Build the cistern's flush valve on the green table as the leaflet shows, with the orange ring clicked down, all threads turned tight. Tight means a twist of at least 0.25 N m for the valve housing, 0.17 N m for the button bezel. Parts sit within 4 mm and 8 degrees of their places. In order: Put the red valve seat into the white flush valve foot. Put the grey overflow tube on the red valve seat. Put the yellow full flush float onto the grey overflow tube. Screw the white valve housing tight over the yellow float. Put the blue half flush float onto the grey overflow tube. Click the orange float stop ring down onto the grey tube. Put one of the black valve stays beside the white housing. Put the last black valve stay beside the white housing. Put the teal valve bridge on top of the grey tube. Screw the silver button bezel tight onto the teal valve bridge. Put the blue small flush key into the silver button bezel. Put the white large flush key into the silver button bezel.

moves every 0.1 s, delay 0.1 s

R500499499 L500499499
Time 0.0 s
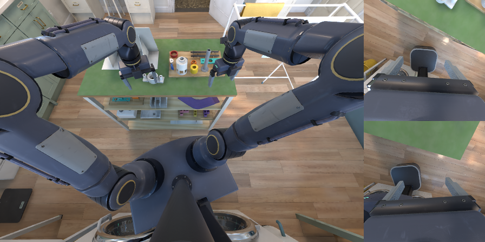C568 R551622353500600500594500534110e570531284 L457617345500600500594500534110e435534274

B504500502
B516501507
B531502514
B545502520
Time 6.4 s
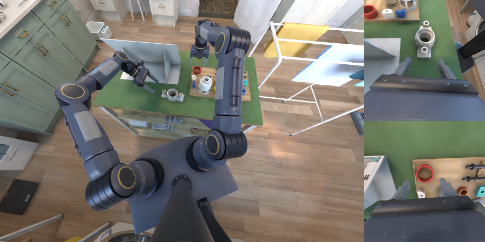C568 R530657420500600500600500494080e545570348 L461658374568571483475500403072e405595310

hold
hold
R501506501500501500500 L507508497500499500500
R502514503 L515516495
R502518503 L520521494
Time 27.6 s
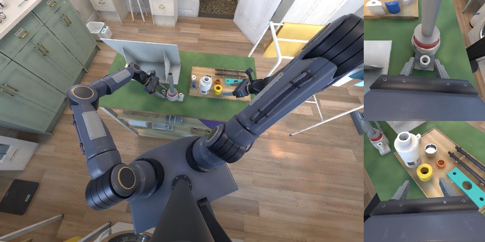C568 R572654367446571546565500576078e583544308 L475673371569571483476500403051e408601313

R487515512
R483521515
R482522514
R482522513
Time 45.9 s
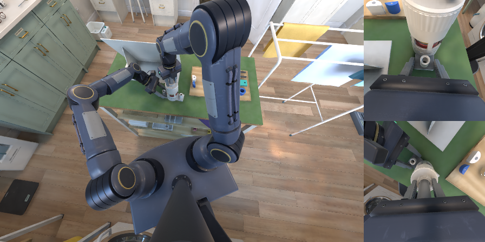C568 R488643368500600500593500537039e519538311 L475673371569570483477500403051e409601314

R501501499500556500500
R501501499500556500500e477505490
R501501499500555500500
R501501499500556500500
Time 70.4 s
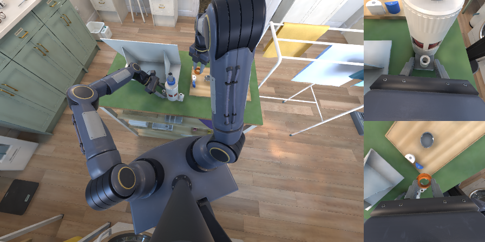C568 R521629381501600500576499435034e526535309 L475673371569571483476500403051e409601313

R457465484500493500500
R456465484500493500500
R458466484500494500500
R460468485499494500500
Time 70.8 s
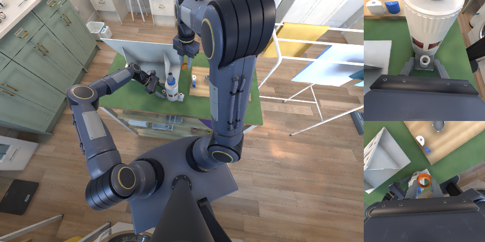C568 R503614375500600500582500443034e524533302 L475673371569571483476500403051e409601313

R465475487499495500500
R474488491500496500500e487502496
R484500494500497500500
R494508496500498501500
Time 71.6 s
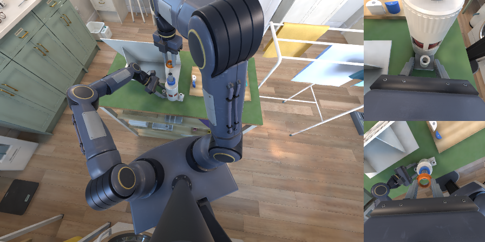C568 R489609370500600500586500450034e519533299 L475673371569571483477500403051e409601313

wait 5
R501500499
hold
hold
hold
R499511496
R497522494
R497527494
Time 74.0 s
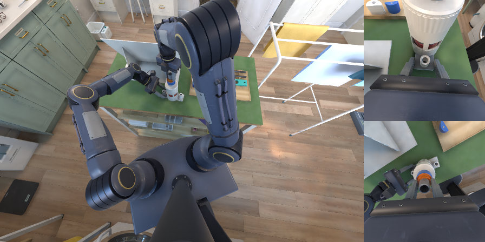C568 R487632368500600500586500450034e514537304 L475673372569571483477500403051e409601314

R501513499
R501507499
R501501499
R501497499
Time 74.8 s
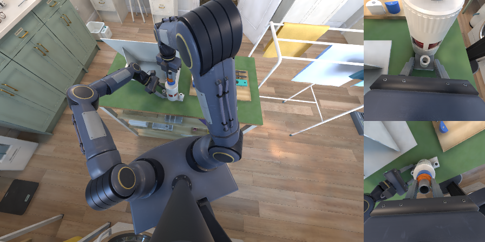C568 R488631368500600500586500450034e514536303 L475673371569571483477500403051e409601313

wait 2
R500501499
R500503499
R500504499
R501504499500500500513
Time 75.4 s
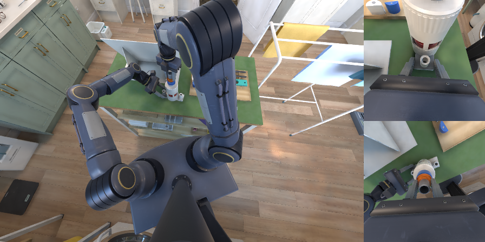C568 R488632368500600500586500450034e514537304 L475673371569571483477500403051e409601313

hold
hold
hold
hold
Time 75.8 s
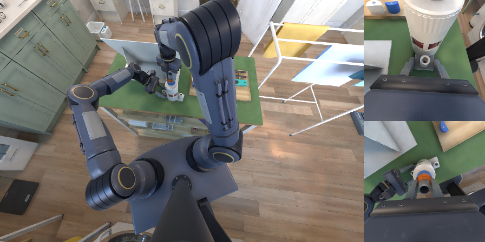C568 R488633368500600500586500450045e514537304 L475673371569571483477500403051e409601313

R500500499
R500498499
R500486499
R501474499
R501471499500498500500e505495493
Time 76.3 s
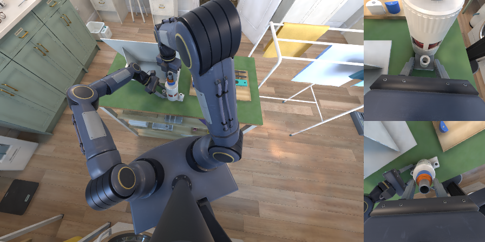C568 R488630368500600500586500450047e516535302 L475673371569571483477500403051e409601313

R502474499499495500474e505497497
R507477502496490502500e510498504
R515480505494486503500e515499511
R522490507494484502500
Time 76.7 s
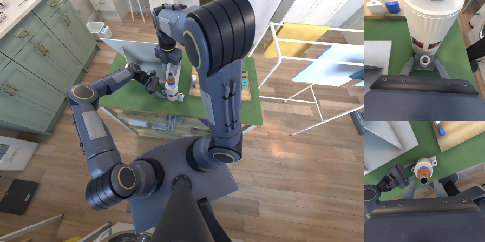C568 R490619369498600496591500459047e520534303 L475673371569571483477500403051e409601314

R527500509494483502500
R530507511493482502500
R531510511493482501500
R531511511493482501500
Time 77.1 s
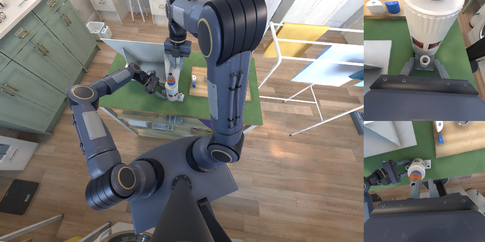C568 R501619373498599486599500483021e525536311 L475673371569571483477500403051e409601313

R531511511493482500500
R532511511493482500500
R533511511493482499500
R533511511493482499500
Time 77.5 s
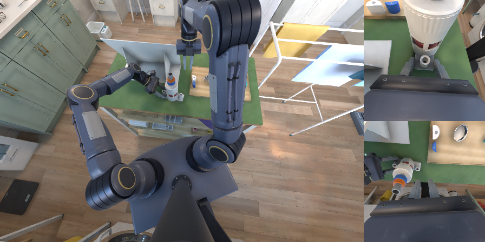C568 R514624378502597476600500510021e528542321 L475673371569571483477500403051e409601313

R532510511493482499500
R533511512493482498500
R532510512494483497500
R533511512494482497500
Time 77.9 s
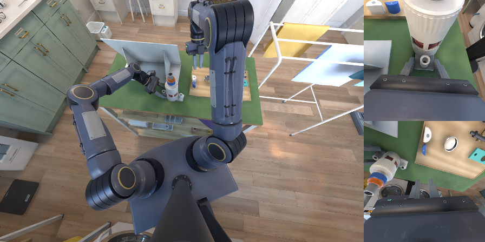C568 R528629383512594467594500535021e530548330 L475673371569571483477500403051e409601313

R533510512494482497500
R533510512494482496500
R533511513495482496500
R533511512495482495500e498518514
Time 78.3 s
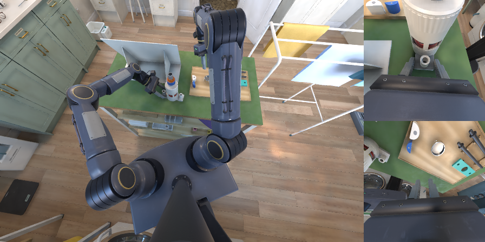C568 R542634389526590464581500558021e531555337 L475673371569571483476500403051e409601313

R533510513495482495500
R533510513495482495500
R534510514496482494500
R533509514497482494500
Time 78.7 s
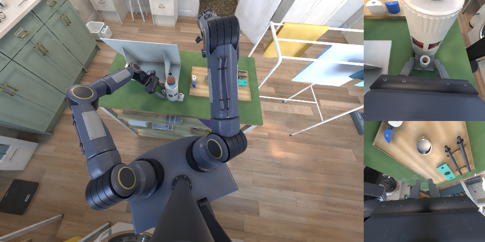C568 R556638395541585466563501577021e532561342 L475672371569571483476500403051e408601313

R533509514497482494500
R533510514497482494500
R533510514497482493500
R534510515498482493500
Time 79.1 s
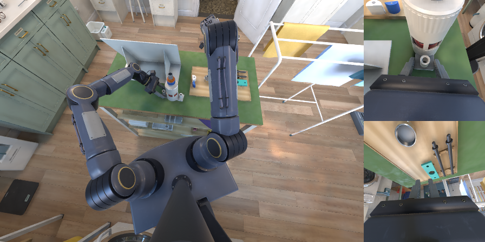C568 R570643401556579474541501591021e533565344 L475672371569571483476500403051e408601313

R532510515499482493500
R526514513499484494500
R519518510499486494500
R510516505500491496500
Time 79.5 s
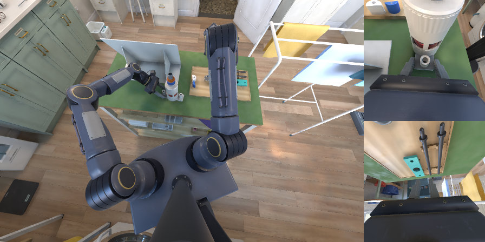C568 R582648408567573487518501598021e534569347 L475672371569571483476500403051e408601313

R504512501500495498500
R500506500
hold
hold
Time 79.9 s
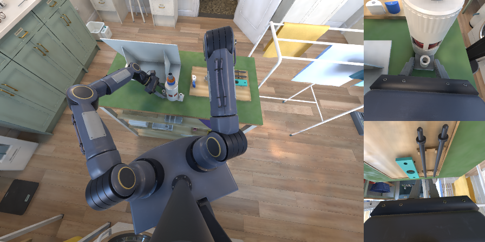C568 R584653409570571491511501599021e533570347 L475672371569571483476500403051e408601313

hold
R500499498
hold
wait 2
R502512500
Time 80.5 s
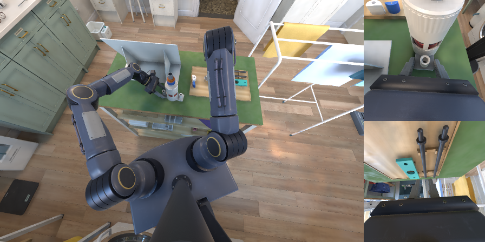C568 R584653409570571492511501599021e533570347 L475672371569571483476500403051e408601313

R504526500
R504535499500501500500
R501533499
R500525499
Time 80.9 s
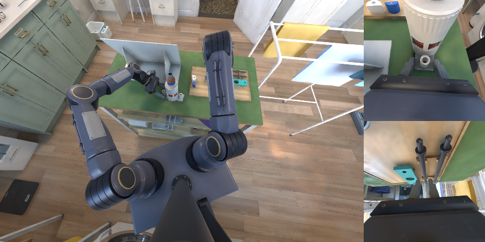C568 R585664409570571491512501599021e533578351 L475672371569571483476500403051e408601313

R499516499
R500508499
hold
hold
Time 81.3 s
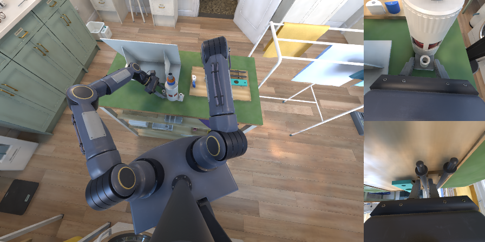C568 R585670409570571491512501599021e533581352 L475672371569571483476500403051e408601313

hold
hold
hold
R499498499
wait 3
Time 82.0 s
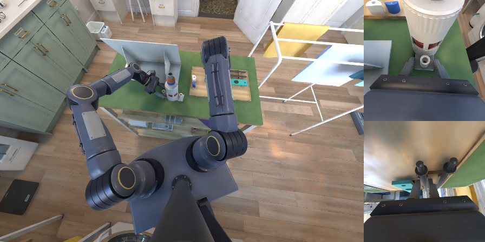C568 R585670409570571491512500599021e533581352 L475672371569571483476500403051e408601313

R500499499501500500479
hold
R500499499500500500500
hold
hold
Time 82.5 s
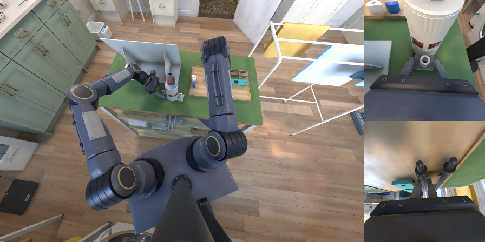C568 R585670409570571491512500599011e533581352 L475672371569571483476500403051e408601313

hold
R500494499
R499485498
R494476496501503503500
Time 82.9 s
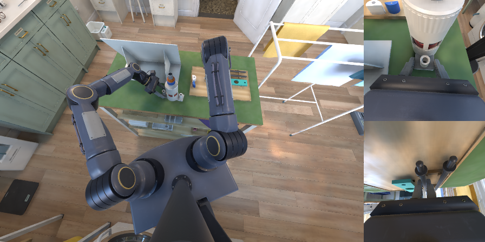C568 R585668409570571491512500599011e533579351 L475672371569571483476500403051e408601313

R486469493501507506500
R476466490502511509500
R466468486502513511500e499476488
R460469483503515512500e498475486
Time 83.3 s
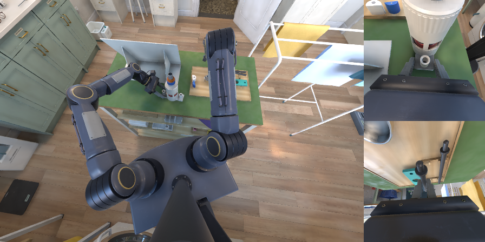C568 R576655405559579484526500597011e534569347 L475673371569571483476500403051e408601313

R458468483504515513500e499475484
R459469483505515512500e501475483
R458468483505516512500e502475482
R458468484506516512500e502476481
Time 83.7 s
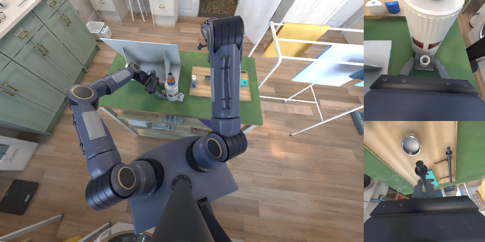C568 R559642399541589480546499589011e535557339 L475673371569571483476500403051e409601313

R458469484506515512500
R459469485507515511500
R459468485508515510500
R459467485509516510500
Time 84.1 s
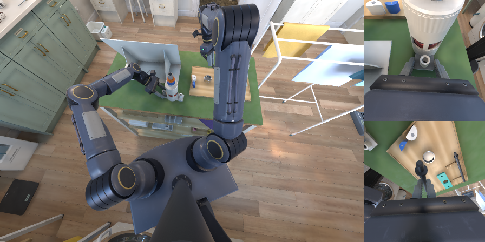C568 R541629393521596483565499576011e536546328 L475673371569571483476500403051e409601313

R459468486509515510500
R459468486509515509500
R459467486510515509500
R461468487510515508500
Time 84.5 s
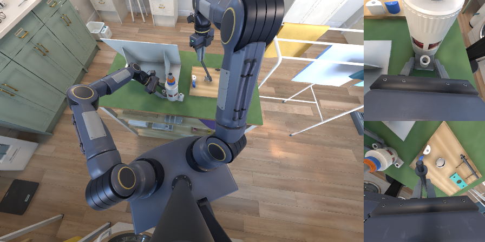C568 R524615387505600494580499560011e538537316 L475673371569571483476500403051e409601313

R461468488510515507500
R460467487511515507500
R461467487512514506500
R461466487512515506500
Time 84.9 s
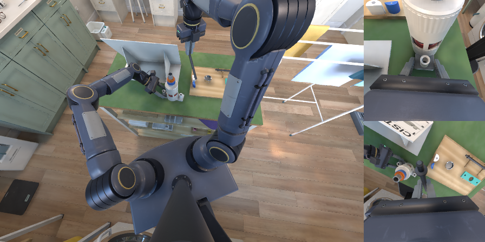C568 R507602382496599510591500541011e540531304 L475673371569571483476500403051e409601313

R462467488512515505500
R463467488513515504500
R464467488513515503500e489494479
R465471488513515503500
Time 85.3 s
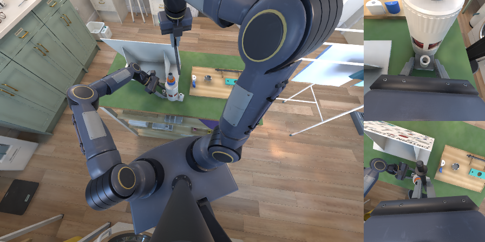C568 R491588378494595529598500520011e538528295 L475673371569571483476500403051e409601314

R466477489512514502500
R469485490513515501500
R472495491513515500500
R477509491513515500500
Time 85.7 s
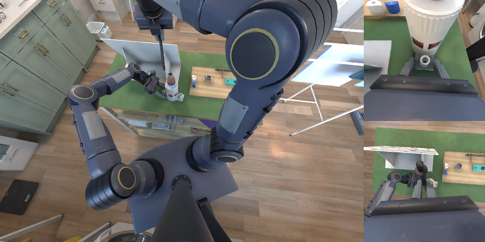C568 R478582374501588547600500499011e531528288 L475673371569571483477500403051e409601314

R482525494513515499500
R489539496512513498500
R495550498510511498500
R500553499508509499500
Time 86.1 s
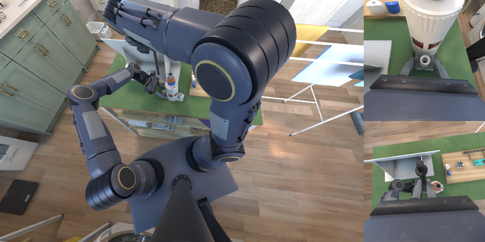C568 R473597372513579560598499479011e517530282 L475673371569571483477500403051e409601314

R502555499508509499500
R503551499507508499500
R502546499506507498500
R502534500504505499500
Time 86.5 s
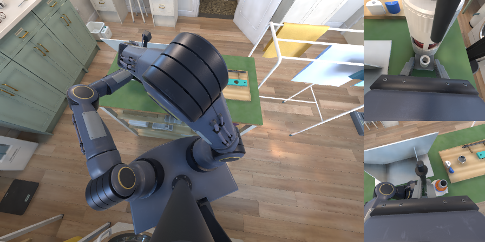C568 R473619372523572566595500468011e500537278 L475673371569571483477500403051e409601314

R501522499
R502511499500501500500
R501504499
hold
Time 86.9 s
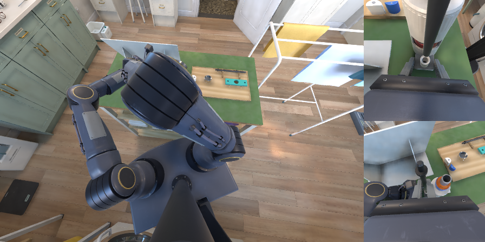C568 R474625372525571566594500465011e495541278 L475673371569571483477500403051e409601314

hold
R501499499
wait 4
R501500499
hold
hold
hold
R501508500
R501517501
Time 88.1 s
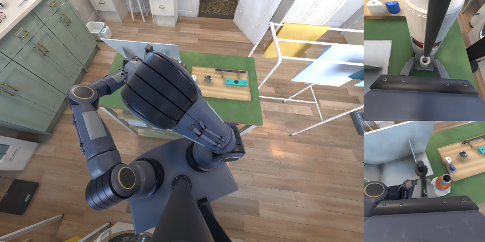C568 R474625372524571566594500466011e494541278 L475673371569571483477500403051e409601314

R501517500501500500500
R500513499
R500514499
R501517499
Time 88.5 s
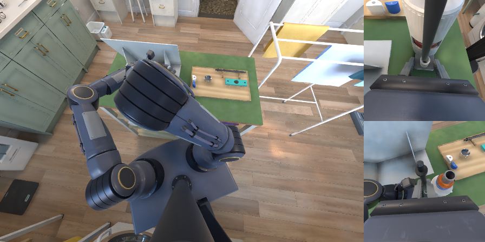C568 R474632373525570567594500465011e490545279 L475673371569571483477500403051e409601314

R501516499
R501511499
R501505499
hold
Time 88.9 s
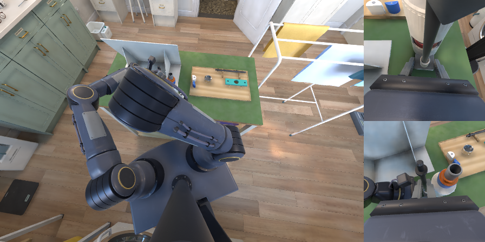C568 R474638373525570567594500465011e487547279 L475673371569571483477500403051e409601314

hold
R501500500500500500511
hold
hold
hold
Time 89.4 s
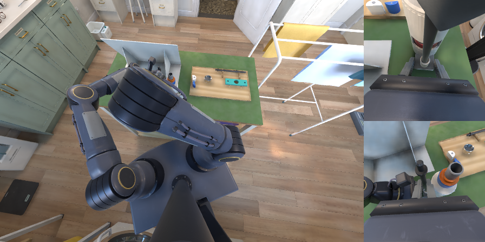C568 R474639373525571566594500465011e487547279 L475673371569571483477500403051e409601314

hold
hold
R500497497
R497489490
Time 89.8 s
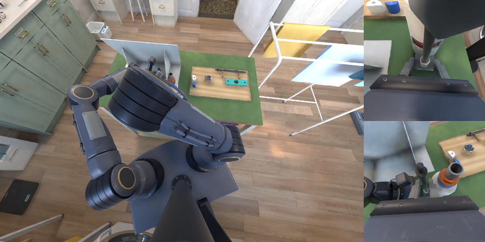C568 R474639373525571566594500465022e487547279 L475673371569571483477500403051e409601314

R494481482
R493477480499499500500
R494475482498498501500
R497467488495495502500
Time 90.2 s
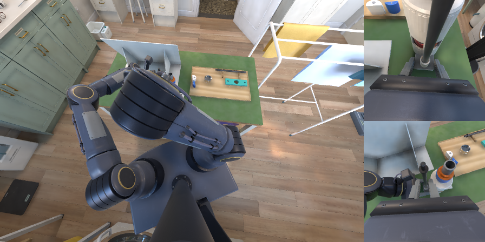C568 R471631366524571566594500467022e493542274 L475673371569571483477500403051e409601314

R500458493493491502500
R508460501490488502500
R515468506488487502500
R521480510488486502500
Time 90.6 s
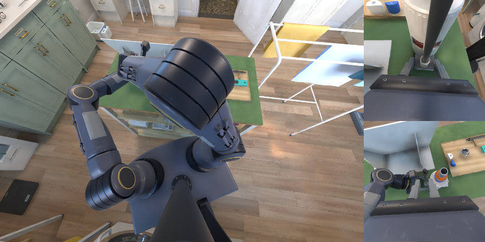C568 R472616365513579560598499480022e514531280 L475673371569570483477500403051e409601314

R525490512488485502500
R529499513487485501500
R530505514487486500500
R533510515487485500500
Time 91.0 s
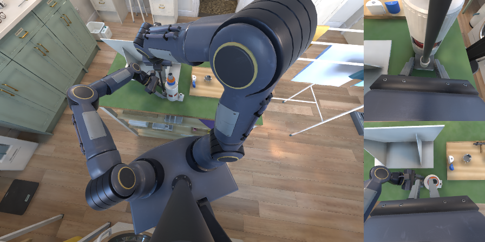C568 R483612370500589545600499501022e532528291 L475673371569571483477500403051e409601314

R534512515488485499500
R536513515487485498500
R535514515487485497500
R536514515488485497500
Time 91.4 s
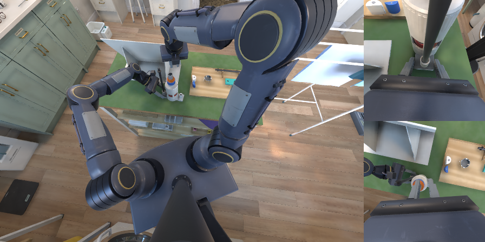C568 R497618377494596527597500523022e540530301 L475673371569571483477500403051e409601313

R536514515488485496500
R536513515488485495500
R536512515489485494500
R537513515489485494500
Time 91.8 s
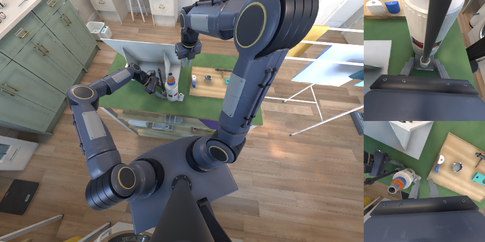C568 R512624383496600508590500543022e541535313 L475673371569571483477500403051e409601313

R537513516489486493500
R538513516490485493500
R538512516490485492500
R539512516490485491500
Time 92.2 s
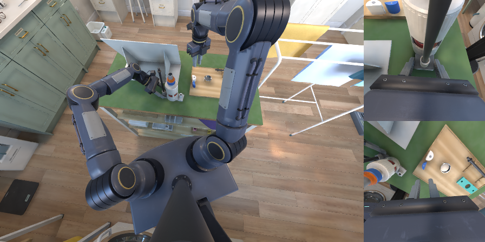C568 R528629390505600493579500562022e540543325 L475673371569571483477500403051e409601313

R538512517491485491500
R538512517492485490500
R539512517492485490500
R538512517493486490500
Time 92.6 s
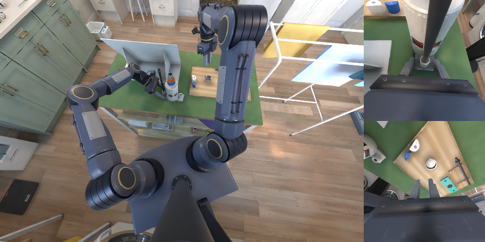C568 R544635398522596482563500577022e539553336 L475673371569571483476500403051e408601313

R539512518493486489500
R539511518494485488500
R539511519494485488500
R540511519495485488500
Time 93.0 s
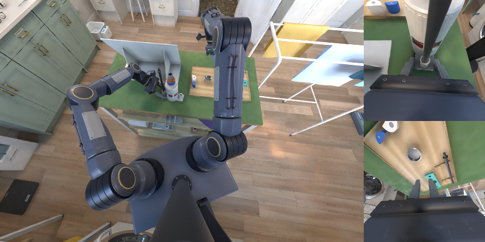C568 R561640406541589479545500589022e539564344 L475673371569571483476500403051e409601313

R538510519496485488500
R539510520497485487500
R538511520497485487500
R531515516498487489500
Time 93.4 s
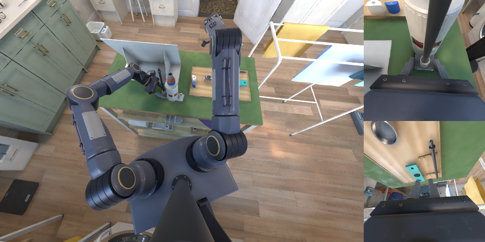C568 R577645415559579484526501597022e540574350 L475673371569571483476500403051e408601313

R523518512499488491500
R513517507500492494500
R505512502500496496500
R500506500
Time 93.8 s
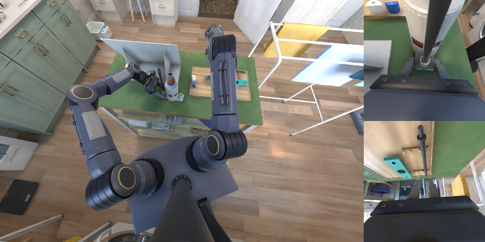C568 R585652419569571491512501599022e539580352 L475673371569571483476500403051e408601313

hold
R500499499
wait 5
R499498498
hold
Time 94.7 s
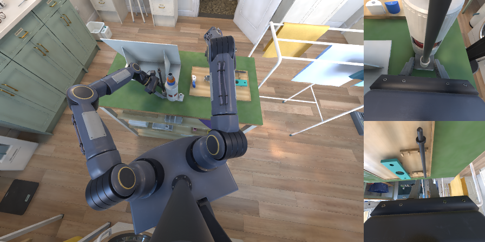C568 R585653419570571492511500599022e539580352 L475673371569571483476500403051e408601313

hold
hold
R500513500
R501528500
